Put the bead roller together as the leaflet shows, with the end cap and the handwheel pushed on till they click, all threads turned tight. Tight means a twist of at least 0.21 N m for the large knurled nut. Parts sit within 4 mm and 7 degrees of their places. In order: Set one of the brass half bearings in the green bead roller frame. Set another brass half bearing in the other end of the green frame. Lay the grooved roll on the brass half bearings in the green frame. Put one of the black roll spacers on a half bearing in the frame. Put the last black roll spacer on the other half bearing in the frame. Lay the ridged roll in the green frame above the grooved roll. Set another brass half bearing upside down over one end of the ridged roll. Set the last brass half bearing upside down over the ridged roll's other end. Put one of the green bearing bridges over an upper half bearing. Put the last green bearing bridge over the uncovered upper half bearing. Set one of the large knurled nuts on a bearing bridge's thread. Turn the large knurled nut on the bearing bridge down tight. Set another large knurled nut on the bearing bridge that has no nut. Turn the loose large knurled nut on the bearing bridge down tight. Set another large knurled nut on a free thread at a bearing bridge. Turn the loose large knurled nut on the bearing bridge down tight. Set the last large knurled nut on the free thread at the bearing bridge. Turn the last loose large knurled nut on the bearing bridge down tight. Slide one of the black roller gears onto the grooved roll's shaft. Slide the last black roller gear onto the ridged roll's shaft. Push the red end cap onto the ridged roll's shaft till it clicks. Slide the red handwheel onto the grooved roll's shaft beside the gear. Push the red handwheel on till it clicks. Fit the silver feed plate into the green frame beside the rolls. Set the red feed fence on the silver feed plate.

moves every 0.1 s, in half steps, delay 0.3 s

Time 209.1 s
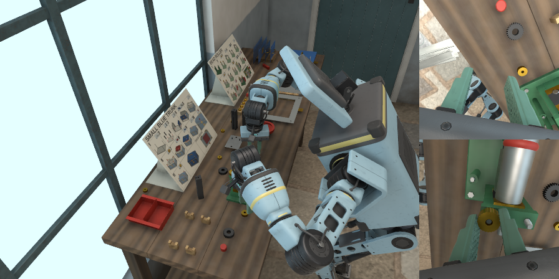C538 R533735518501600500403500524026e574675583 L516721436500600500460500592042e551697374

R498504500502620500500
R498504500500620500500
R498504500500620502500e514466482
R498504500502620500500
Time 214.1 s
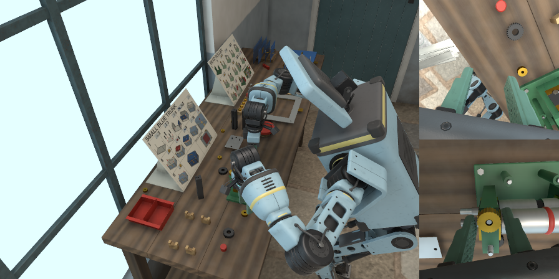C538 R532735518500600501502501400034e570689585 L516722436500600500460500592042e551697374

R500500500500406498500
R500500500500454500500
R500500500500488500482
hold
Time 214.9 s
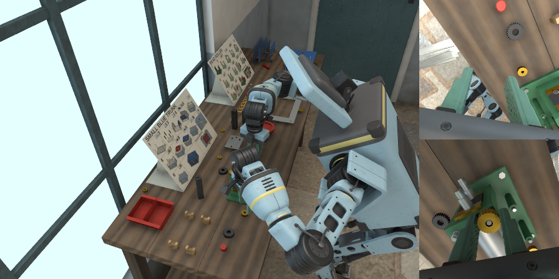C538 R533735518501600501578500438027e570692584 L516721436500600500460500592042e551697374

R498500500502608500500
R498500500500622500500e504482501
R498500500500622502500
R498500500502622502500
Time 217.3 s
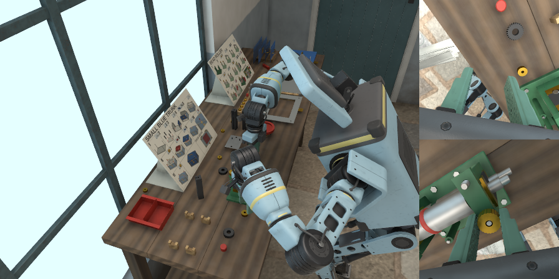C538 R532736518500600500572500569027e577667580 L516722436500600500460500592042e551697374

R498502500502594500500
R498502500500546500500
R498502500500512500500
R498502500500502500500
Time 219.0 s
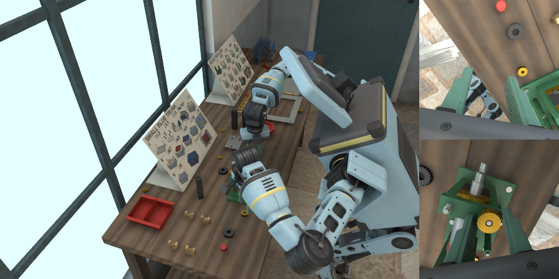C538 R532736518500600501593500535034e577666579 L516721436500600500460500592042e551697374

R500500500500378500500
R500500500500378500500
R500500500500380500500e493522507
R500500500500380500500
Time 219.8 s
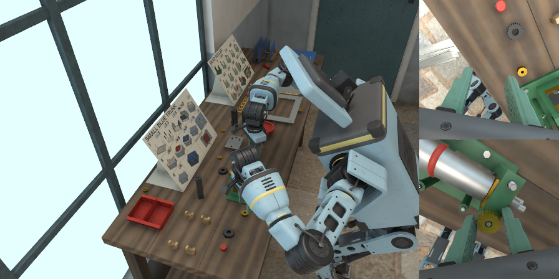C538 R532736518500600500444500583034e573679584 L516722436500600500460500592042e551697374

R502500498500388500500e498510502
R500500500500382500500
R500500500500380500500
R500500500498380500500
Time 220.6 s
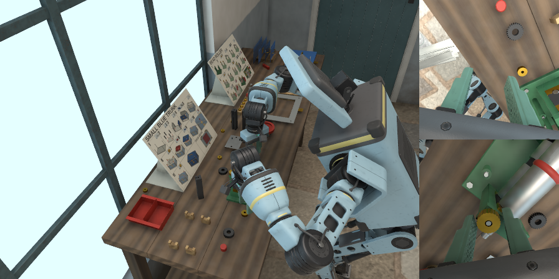C538 R532736518500600500426500432034e571686584 L516722436500600500460500592042e551697374

R500500500500380500500
R500500500500378500500
R500500500500378500500
R500500500500396500500
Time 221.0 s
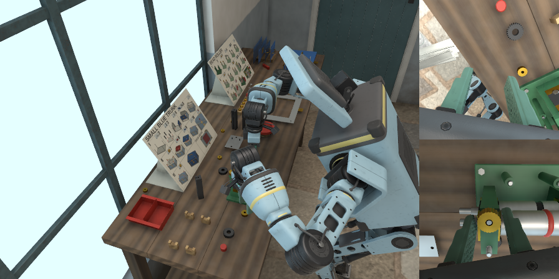C538 R532736518500600501506501400034e570690585 L516722436500600500460500592042e551697374

R500500500500440500500
R500500500500480500482
hold
hold
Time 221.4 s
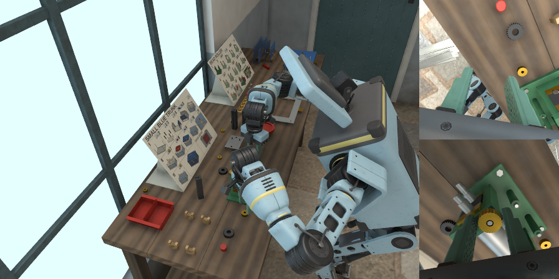C538 R532736518500600501576500435034e569693585 L516722436500600500460500592042e551697374

hold
R498500502502516500500
R498500502502560500500e502486498
R498500502500602500500
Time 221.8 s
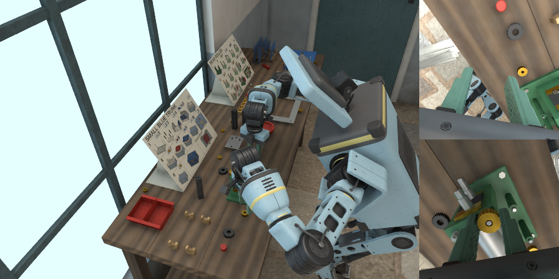C538 R533736518500600500578500438027e569693584 L516722436500600500460500592042e551697374

R498500502500618500500
R498500500502622500500
R498500500502624500500e504480499
R498500500500622500500
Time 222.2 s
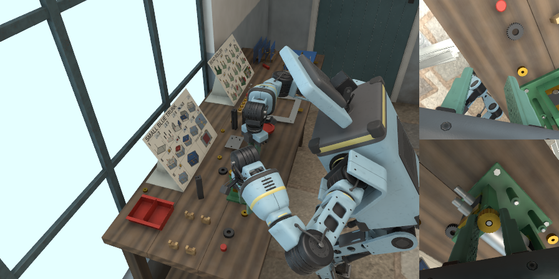C538 R532736518501600501548500412027e570691584 L516722436500600500460500592042e551697374

R498500500502622500500
R498500500502624500500
R498500500502624500500e507474497
R498500500502622500500
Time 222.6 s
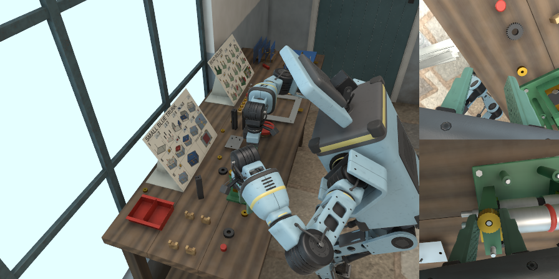C538 R532736518501600500452501412027e571687585 L516721436500600500460500592042e551697374

R498500500502622500500
R498500500500622500500
R498500500500624500500
R498500500500622500500e507472493
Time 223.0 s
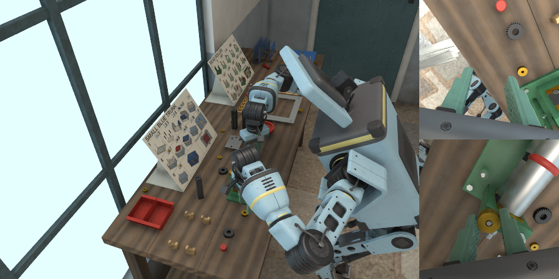C538 R533736518501600500404501472027e572683584 L516722436500600500460500592042e551697374

R498500500500622500500
R498500500502622500500
R498502500502624500500
R498502500502622500500
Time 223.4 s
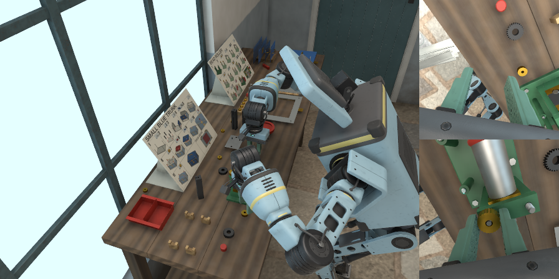C538 R533736518501600500425500566027e573678583 L516722436500600500460500592042e551697374

R498502500502622500500
R498502500502622500500e513466486
R498502500502622500500
R498502500502622500500
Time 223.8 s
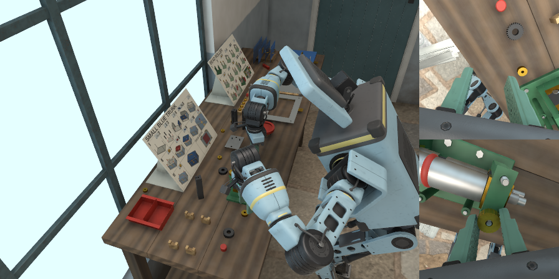C538 R533736518501600500505500600027e575673582 L516721436500600500460500592042e551697374

R498502502502620500500
R498502502502620500500
R498502502502622500500e516462473
R498502500502606500500
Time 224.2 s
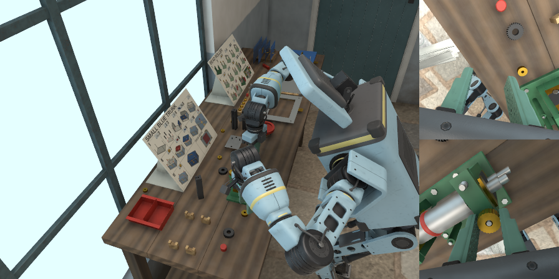C538 R533736518500600500582500557027e578666579 L516721436500600500460500592042e551697374

R498502502502560500500
hold
R498502502500502500500
hold
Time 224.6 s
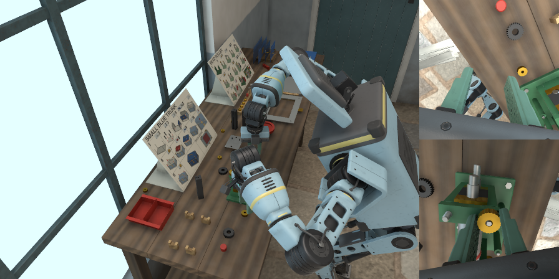C538 R533736518500600501598500482027e580660574 L516721436500600500460500592042e551697374

R500500500
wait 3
R500500500500500500510
R500500500500500500507
hold
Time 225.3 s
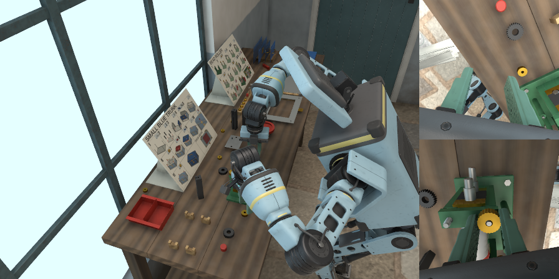C538 R532736518500600501598500478027e581659574 L516722436500600500460500592042e551697374

hold
R500500500500492500500
R498500500500450500500
R498502502500406500500
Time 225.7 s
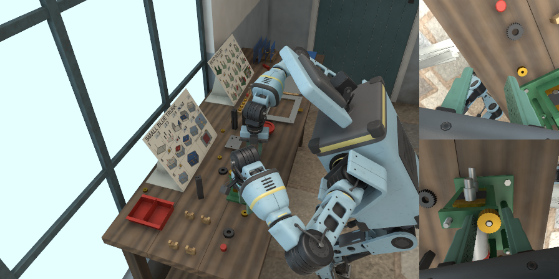C538 R533736518500600501598500478034e581659574 L516722436500600500460500592042e551697374

R500502502500384500500
R500500500500380500500
R500500500500380500500
R500500500500380500500
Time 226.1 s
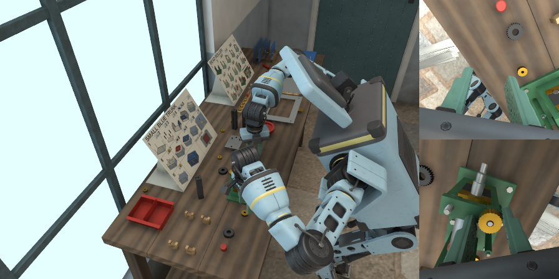C538 R532736518500600501597500525034e579663577 L516722436500600500460500592042e551697374

R500502500500380500500e490526510
R500502500500380500500
R500500500500380500500
R500500500500380500500
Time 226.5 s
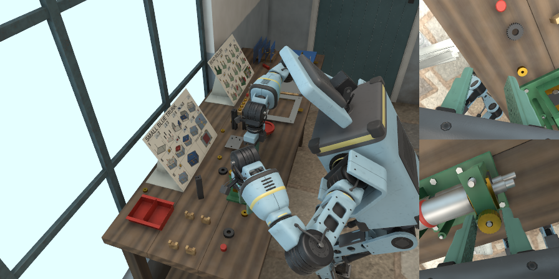C538 R532736518500600500530500595034e575671581 L516722436500600500460500592042e551697374

R498500498500380500500
R493498495498378502500e493522505
R489498485496378501500e494518501
R488498477493376503500e492520498
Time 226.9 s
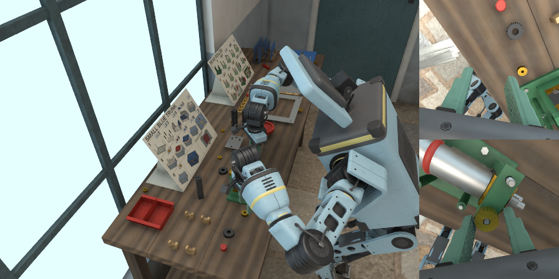C538 R534736520501600501455499589037e574676583 L516721436500600500460500592042e551697374

R490498469491374502500
R492498460489372502500
R494498450488370500500
R498502491502506500500 B500500500
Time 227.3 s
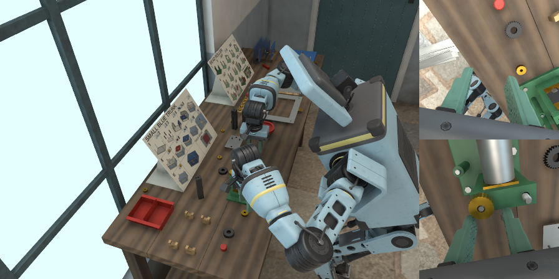C538 R533736525502600506401501513033e573681586 L516721438500600499460501592042e551697375

hold
hold
hold
hold
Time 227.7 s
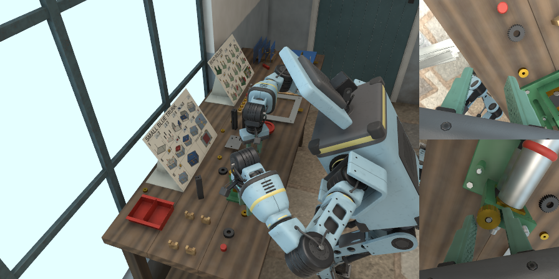C538 R532736521502600507401503486034e571683584 L515722435500600500460500592042e551697374

R498492498
R500484500500496498500
R500476498498484498500
R500472498498470498508
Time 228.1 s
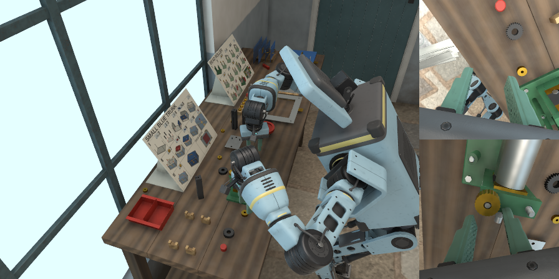C538 R533735524502600507400503494034e573682586 L516722436500600500460500592042e551697375

R500474498498442498500
R499476496496418497500
R499480496495408495500
R499482496497406495500e498502498
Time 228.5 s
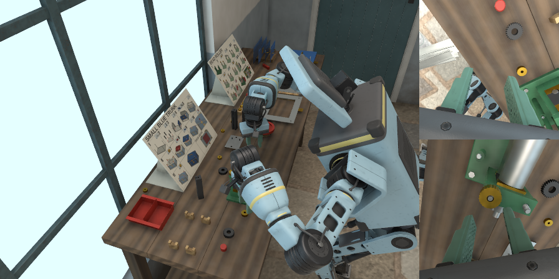C538 R533730524502600507405504470042e573681585 L516722436500600500460500592042e551697375

R499484494496404497500e499498496
R500486490496404497500
R498488487496404497500
R499492485496404497500e500488490
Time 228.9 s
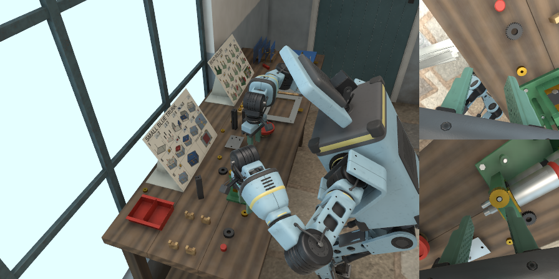C538 R533726523502600505440505421042e572682585 L516721437500600500460500592042e551697375

R499500485496404499500e500490492
R499506485498404500500e495508493
R498516489498404500500e493520496
R497520493498408500500
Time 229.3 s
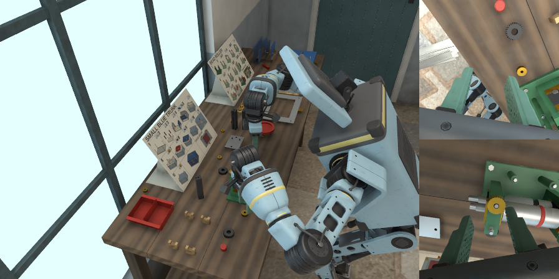C538 R533724520500600503516503401042e572682583 L516721436500600500460500592042e551697375

R498522498498428500500
R500522498498452500500
R500516500498474500500
hold
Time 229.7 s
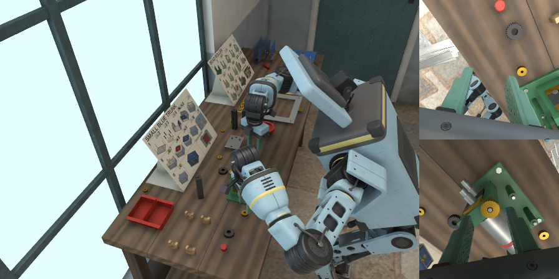C538 R532728518500600501572501431042e571686583 L516722436500600500460500592042e551697375

R500502500
hold
hold
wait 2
R500510500
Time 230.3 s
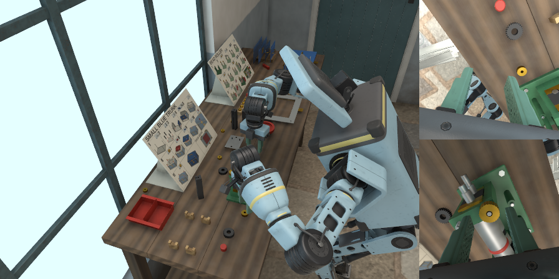C538 R532730518500600500580500439042e570688584 L516722436500600500460500592042e551697375

R500520500
R500524500
R500522500
R500514500
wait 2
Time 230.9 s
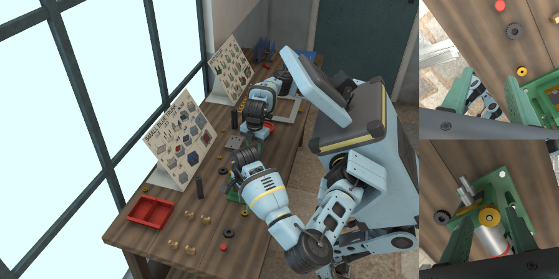C538 R532734518500600501580500439042e570691584 L516722436500600500460500592042e551697375

R500500500500500500474
hold
hold
hold
hold
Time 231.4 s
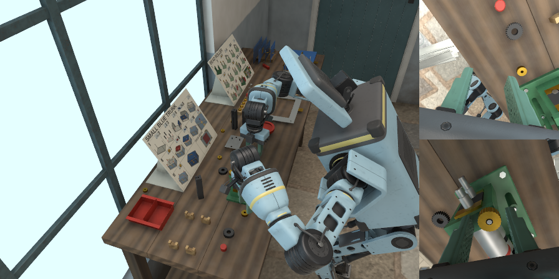C538 R532735518500600500580500439033e570691584 L516722436500600500460500592042e551697375

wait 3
R500500500502548500500
R500500502502596500500
R500500500500614500500
R500500500500616500500e504484501
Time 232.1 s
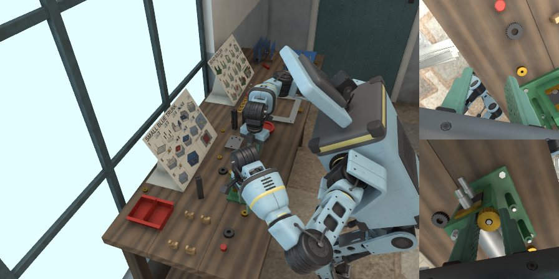C538 R532735518500600500577500436027e570691584 L516722436500600500460500592042e551697375

R500500500502616500500
R500500500502616500500
R500500500500614500500
R500500500500614500500e505478497
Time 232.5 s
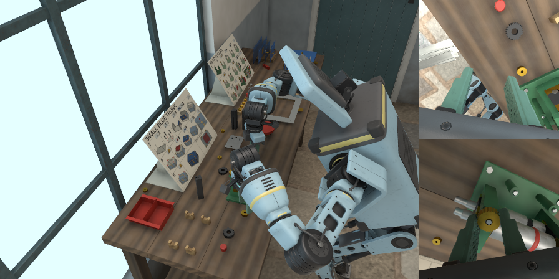C538 R532735518500600501504501400027e571688584 L516722437500600500460500592042e551697375

R500500500500616500500
R500500498500616500500
R500500498500616500500
R500500498500616500500
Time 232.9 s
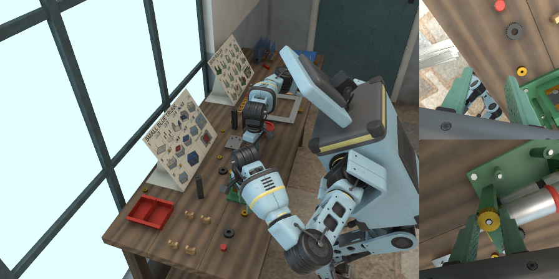C538 R532735518500600501435501424027e571685584 L516722437500600500460500592042e551697375

R500500498500616500500e505478495
R500500498500614500500
R498500498500614500500
R498500498500616500500e509472494
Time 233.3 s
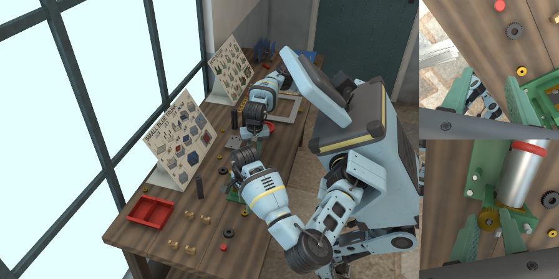C538 R533735518500600500401500511027e573680584 L516721437500600500460500592042e551697375

R498500498500616500500
R498500498500616500500
R498500498500616500500
R498500500500612500500e510472490
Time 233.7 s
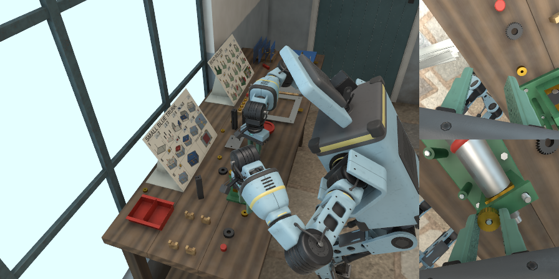C538 R533735518500600500435500576027e574676583 L516722437500600500460500592042e551697375

R498500500500602500500
R498500500500590500500
R498500500500584500500
R498500500500582500500
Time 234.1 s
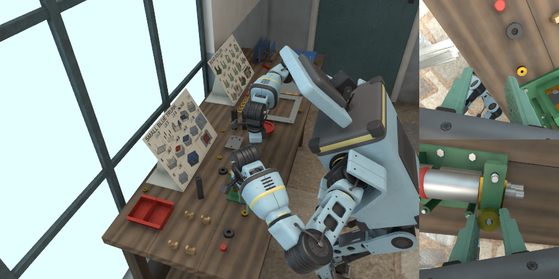C538 R533735518500600500514500599027e576671581 L516722437500600500460500592042e551697375

R498500500500582500500
R498500500500582500500e503492495
R498500500502582500500
R498500500500582500500
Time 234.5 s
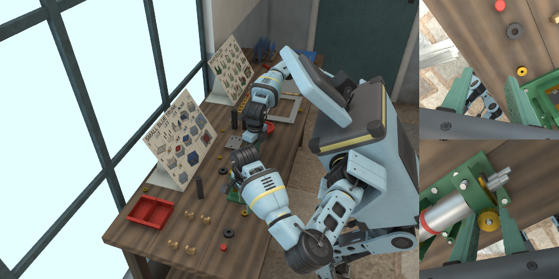C538 R533735518500600500571500570027e578666579 L516722436500600500460500592042e551697375

R498500500500582500500
R498500502500576500500
R500500502500548500500
hold
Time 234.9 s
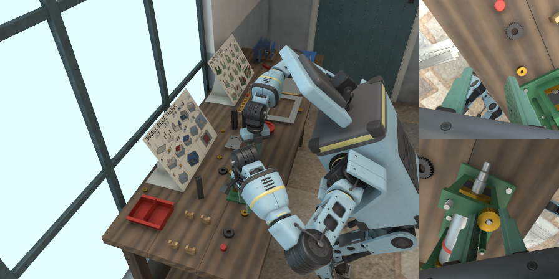C538 R533735518500600500599500516027e579663577 L516722436500600500460500592042e551697375

hold
hold
R500500500500500500510
R500500500500500500508
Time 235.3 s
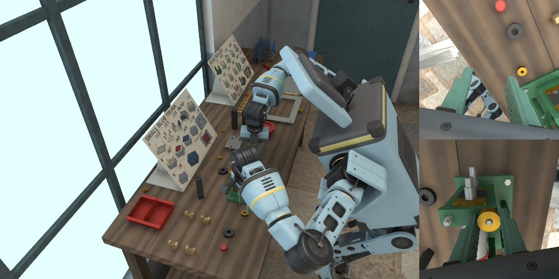C538 R532735518500600500598500480027e580660575 L516722436500600500460500592042e551697375

hold
R500500500
R500498500500476500500
R500498500500434500500
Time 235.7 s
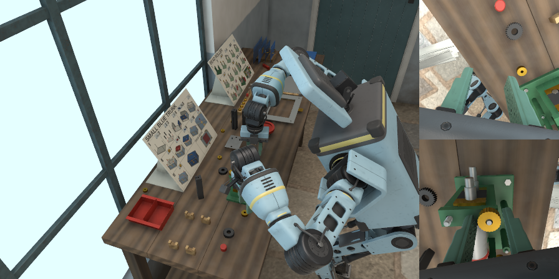C538 R532735518500600500598500480035e580660575 L516722437500600500460500592042e551697375

R500498500500404500500
R500498500500394500500
R500498500500392500500
R500500500500392500500
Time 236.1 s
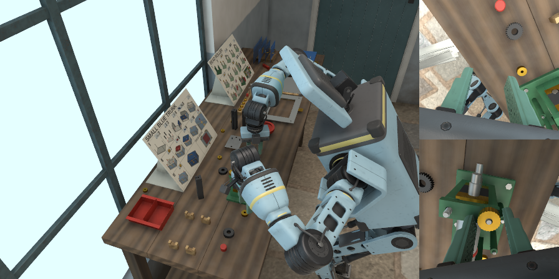C538 R532735518500600500598500522035e579664578 L516722436500600500460500592042e551697375

R500500500500394500500
R500500500500394500500
R500500500500392500500e492522509
R500500500500392502500
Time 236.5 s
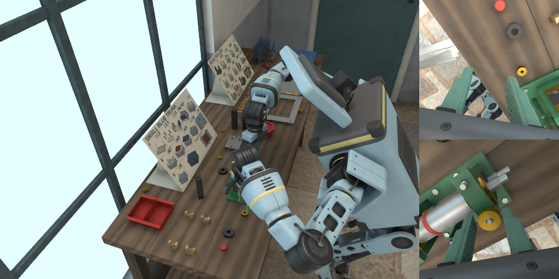C538 R532735518500600500560500580035e577669581 L516722436500600500460500592042e551697375

R500500500500394500500
R500502500500394500500
R500502500500392500500
R500500500500392500500e495516503
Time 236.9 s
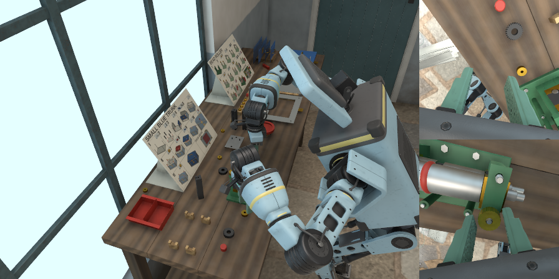C538 R533735518500600500475500597035e574676583 L516722436500600500460500592042e551697375

R500500500500394500500
R500500498500392500500
R500500500500416500500
R500502500500460500500
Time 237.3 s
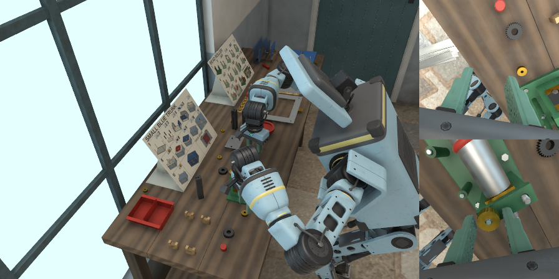C538 R532735518500600500413500550035e573680584 L516722436500600500460500592042e551697375

R500504500500490500481
hold
hold
hold
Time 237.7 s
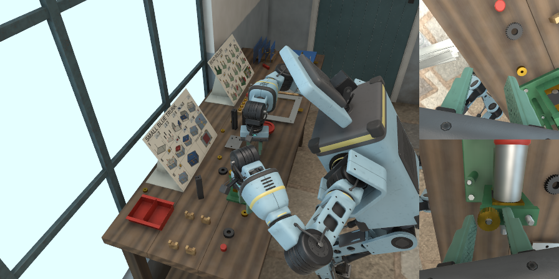C538 R533735518501600500401500514027e572683584 L516722436500600500460500592042e551697375

R500502500500518500500
R500502500500552500500
R500502500500576500500
R500502500500584500500e507478497
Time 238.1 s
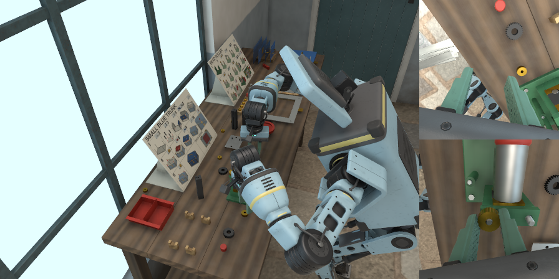C538 R533735518500600500402500519026e572683584 L516722436500600500460500592042e551697375

R500502500500584500500
R500500500500584500500
R500500500500584500500
R500500500500476500500
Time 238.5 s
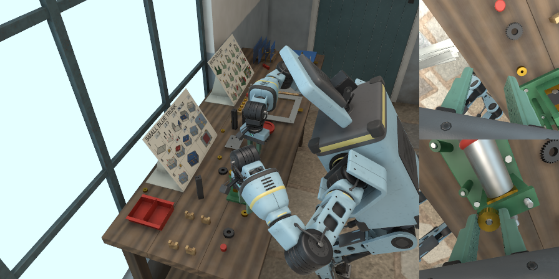C538 R532735518500600500429500570027e573679584 L516722436500600500460500592042e551697375

hold
hold
hold
hold
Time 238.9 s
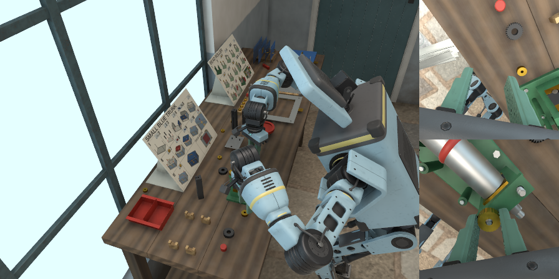C538 R532735518500600500436500577027e573678584 L516722436500600500460500592042e551697375

R500500500500526500500
R500500500500554500500
R500500500500566500500e505482495
R500500500500562500500
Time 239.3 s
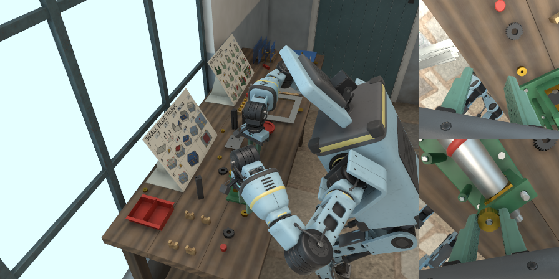C538 R532735518500600500438500578026e573679584 L516722436500600500460500592042e551697375

R500500500500540500500
R500500500500516500500
hold
hold
